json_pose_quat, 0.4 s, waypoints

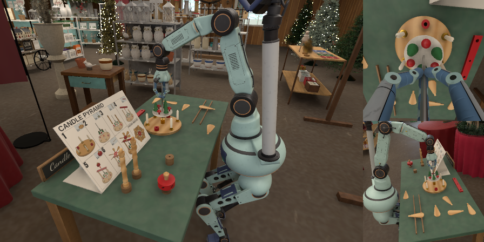R 389 -154 203, 1 -1 -100, 74 -67 1, 3, tips 0 -9 146, 9 5 146, -8 5 147. Base. Camera 240 936 624, 3 -88 -47, -100 -4 2
{"arm": {"position": [0.389, -0.154, 0.203], "rotation": [0.005, 0.913, 0.407, 0.001], "gripper": 0.003, "thumb": [0.000, -0.009, 0.146], "index": [0.009, 0.005, 0.146], "middle": [-0.008, 0.005, 0.147]}, "base": [0.000, 0.000, 0.000]}

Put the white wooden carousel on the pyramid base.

{"arm": {"position": [0.390, -0.155, 0.199], "rotation": [0.000, 0.900, 0.435, 0.000], "gripper": 0.000, "thumb": [0.000, 0.001, 0.141], "index": [-0.004, -0.002, 0.138], "middle": [0.006, -0.003, 0.138]}}
